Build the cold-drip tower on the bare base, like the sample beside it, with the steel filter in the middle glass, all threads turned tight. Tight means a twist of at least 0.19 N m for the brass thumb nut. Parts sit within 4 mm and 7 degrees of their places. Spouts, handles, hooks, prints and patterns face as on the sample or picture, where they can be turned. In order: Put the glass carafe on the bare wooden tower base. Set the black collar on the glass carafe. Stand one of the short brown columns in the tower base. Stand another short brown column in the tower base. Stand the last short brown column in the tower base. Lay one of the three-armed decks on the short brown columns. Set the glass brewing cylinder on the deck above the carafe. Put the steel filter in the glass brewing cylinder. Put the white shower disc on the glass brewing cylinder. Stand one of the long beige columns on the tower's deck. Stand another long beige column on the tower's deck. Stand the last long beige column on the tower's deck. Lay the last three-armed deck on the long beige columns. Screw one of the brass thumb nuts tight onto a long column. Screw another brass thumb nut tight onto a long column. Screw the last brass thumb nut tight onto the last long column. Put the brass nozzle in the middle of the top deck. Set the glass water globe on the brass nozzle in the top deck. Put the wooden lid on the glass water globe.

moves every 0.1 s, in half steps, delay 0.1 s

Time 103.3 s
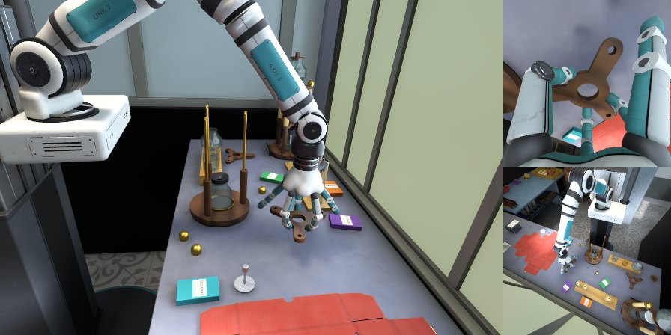C525 R537604411501600500490500401067t500459646i601467639m525534646r475533646l403468642e464469415

R499368499i497501502
R499368499i496501503
R497366500
R491368505501504501500i498501501
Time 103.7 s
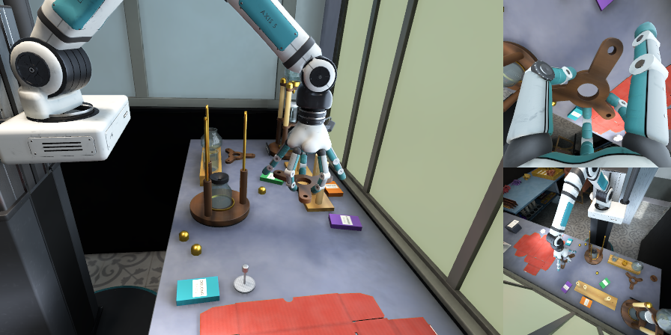C525 R537576411501600500490500401067t500459646i597468642m525534646r475534646l405469643e452456416

R480374513500508500500i503499498
R459388526499512501500
R437406541499514501500
R417432554501514501500
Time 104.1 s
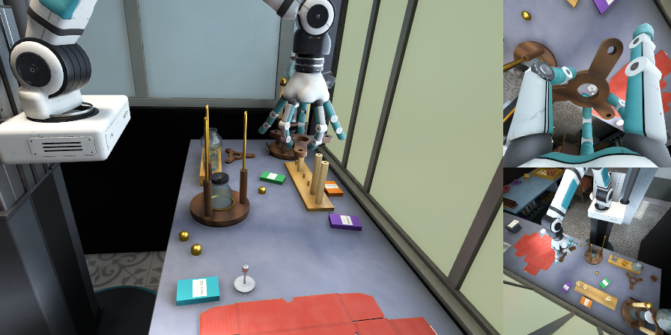C525 R529552417501600500482500402067t500459646i599468641m525534646r475534646l405469643e436445419

R402452564501516501500
R393466570501518501500
R392474571501516501500
R392478571501516501500
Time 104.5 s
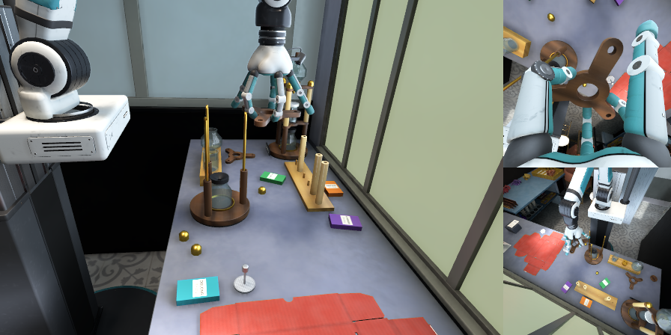C525 R507543431501600500471500404067t500459646i600467640m525534646r475534646l405469643e415437422

R394478571501516501500
R403480563501514501500
R417484554501510501500
R439502539500506503500
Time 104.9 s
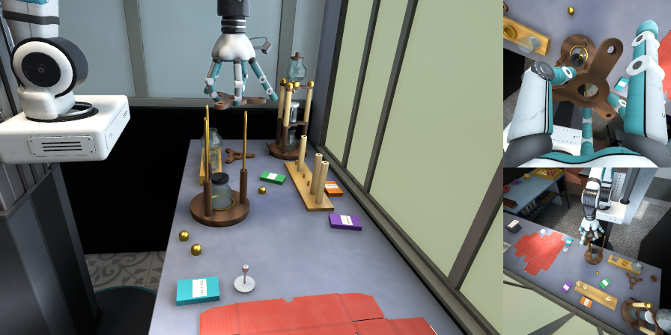C525 R489540444501600500462501408067t500459646i600467640m525534646r475534646l405469643e401435421

R459518526500504503500
R480530513
R491530502
R499520499501502499500
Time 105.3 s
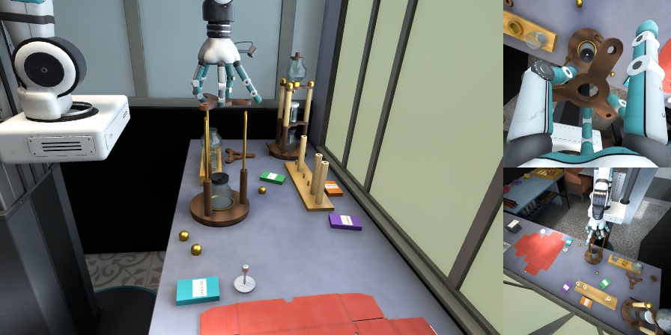C525 R481545449500600500460500409067t500459646i600467640m525534646r475534646l405469643e396434420

hold
hold
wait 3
R499500496
hold
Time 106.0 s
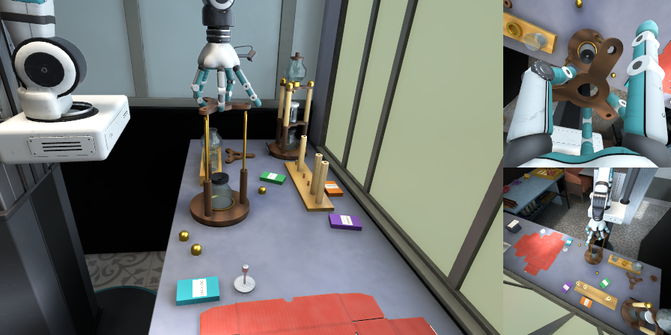C525 R481546449500600500459500409067t500459646i600467640m525534646r475534646l405469643e396434420

hold
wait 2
R499502499
R499504499500498500500
R500504500
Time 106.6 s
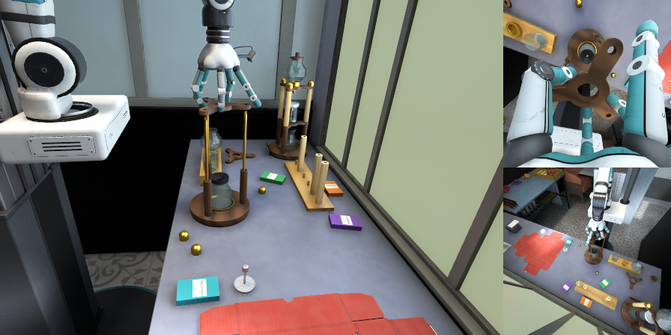C525 R481546449500600500459500409067t500459646i600467640m525534646r475534646l405469643e397434420

R500504500
R500506497
R499508496
R499508499
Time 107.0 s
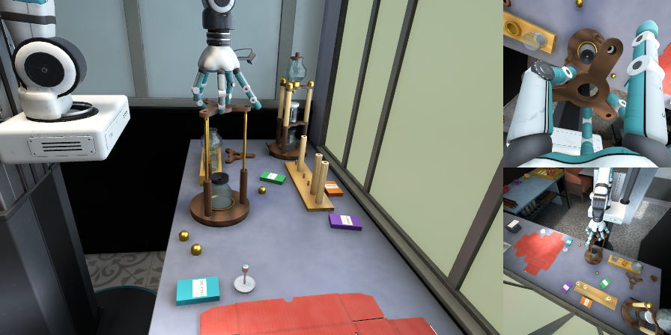C525 R481548449500600500460500409067t500459646i600467640m525534646r475534646l405469643e398434421

R499506499
R499506499
R499506496
hold
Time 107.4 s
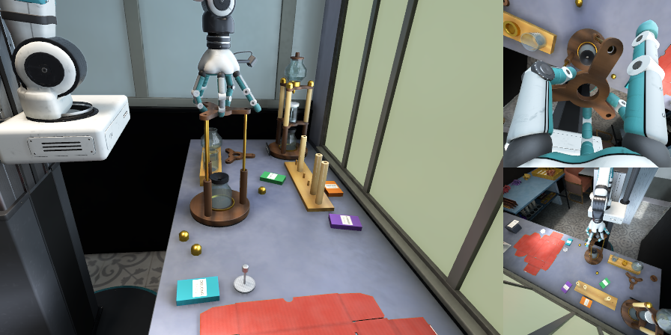C525 R481549449500600500460500409067t500459646i600467640m525534646r475534646l405469643e398434421

hold
R499498499
hold
R499506499
R499518499
R499536499
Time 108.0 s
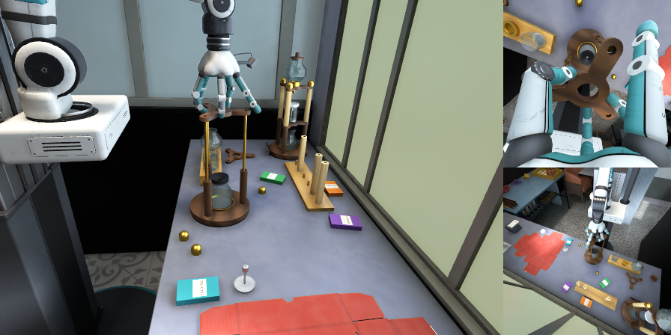C525 R481551449500600500460500409067t500459646i600467640m525534646r476534646l405469643e400434421

R500554497
R500574497
R499592496
R497602497
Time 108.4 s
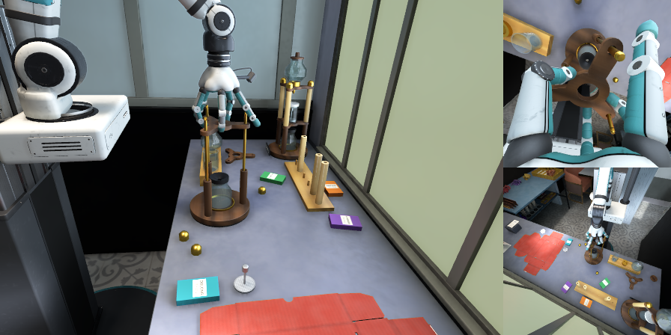C525 R481562449500600500460500409067t500459646i600467640m525534646r476534646l405469643e406435424

R499602499
R497594497
R497578497499500499500
R497556497
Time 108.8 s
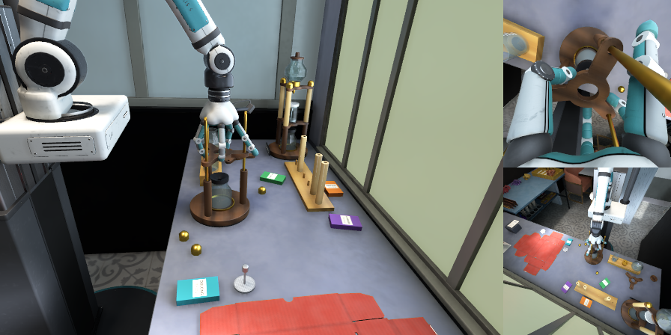C525 R481586449500600500460500409067t500459646i600467640m525534646r476533646l405469643e426441430

R497538497
R497522497
hold
hold
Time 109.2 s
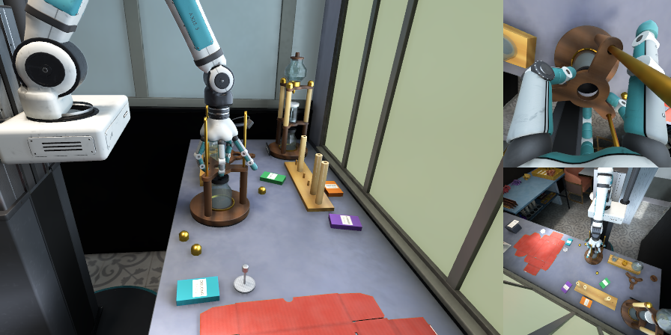C525 R481594449500600499460499409066t500459646i600467640m525534646r476533646l405469643e431444432

hold
Rt500506498m496494498r504496499l496499497
R499498499t500502500m499498500r501499500l499500499
R499496499t500499500m500501500r500501500l499500500
Rm500501500
R500496497t500499500m500501500r499501500
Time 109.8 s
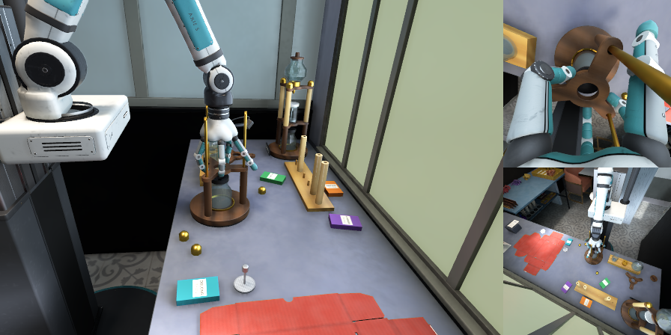C525 R481593449501600499460500409069t500458647i600467640m526535647r475534646l406470644e431443432

R500494497m501501500
R500488497t500497500i502499498m502503500r498503500l496499498
R497482497t500496500r498503500l497499498
R497478497i504499497l495498497
